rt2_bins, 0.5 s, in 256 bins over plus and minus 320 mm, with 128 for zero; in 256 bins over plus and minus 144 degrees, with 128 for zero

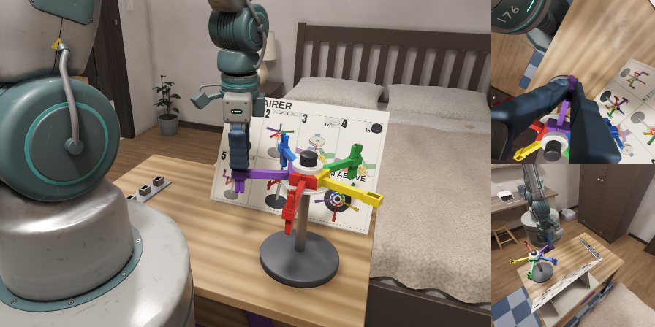R 360 9 229, 2 0 -100, 80 60 2, 9. Camera -121 -410 543, 69 58 -44, 65 -76 1

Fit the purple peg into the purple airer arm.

0 128 128 129 128 128 128 193
